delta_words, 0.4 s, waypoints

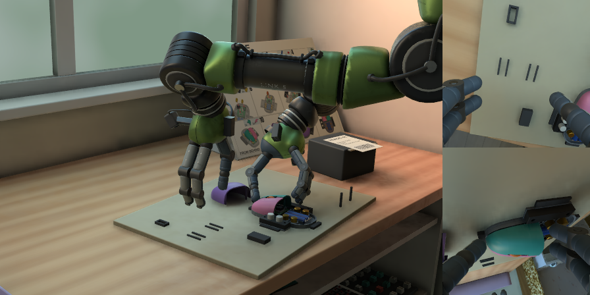R 118 418 1098, -14 71 -69, 89 -21 -40, 69, tips 0 -42 146, 12 44 147, -12 44 147. L -10 365 975, 0 100 0, 51 0 86, 74, tips 0 46 146, 12 -45 147, -12 -45 147. Base. Camera 457, 1 29 96, 100 -3 0

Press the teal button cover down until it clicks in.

R right 1 up 21 near 4 tipaway 21 tipright 4 close 1t500500500i500500500m500500500 L right 0 open 1t500500500i500500500m500500500 B500500500
